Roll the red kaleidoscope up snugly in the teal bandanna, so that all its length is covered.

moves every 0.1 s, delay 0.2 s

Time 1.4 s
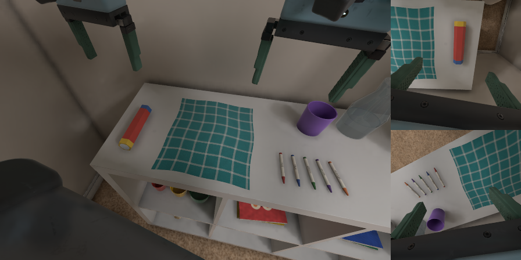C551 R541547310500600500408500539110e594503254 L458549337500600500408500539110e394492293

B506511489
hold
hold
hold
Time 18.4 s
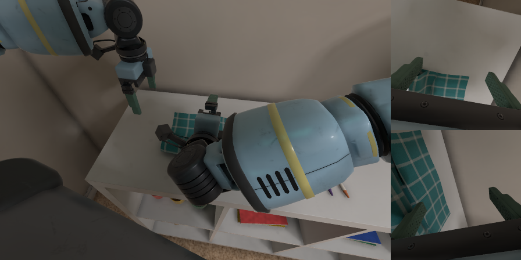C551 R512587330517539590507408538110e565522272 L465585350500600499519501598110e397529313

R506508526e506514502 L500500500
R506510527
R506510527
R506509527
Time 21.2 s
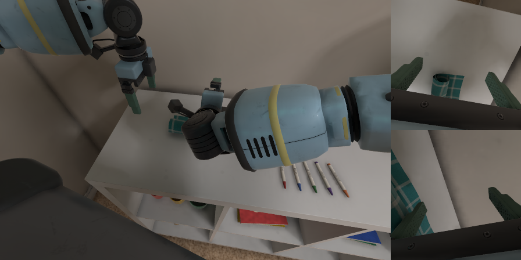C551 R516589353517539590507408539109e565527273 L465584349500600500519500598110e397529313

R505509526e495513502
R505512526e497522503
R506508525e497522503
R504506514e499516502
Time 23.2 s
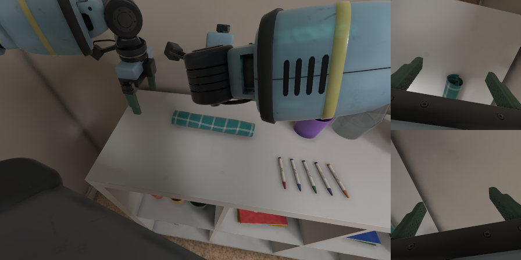C551 R516557354517539591507408538110e570511268 L465585350500600499519501598110e397529313

hold
hold
hold
hold
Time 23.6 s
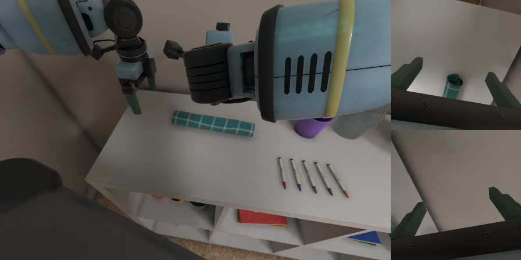C551 R516557354517539591507408538110e570511268 L465585350500600499519501598110e397529313

hold
hold
hold
hold
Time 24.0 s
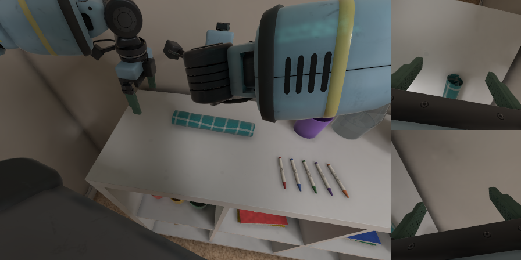C551 R516557354517539591507408538110e570511268 L465585350500600499519500598110e397529313

done
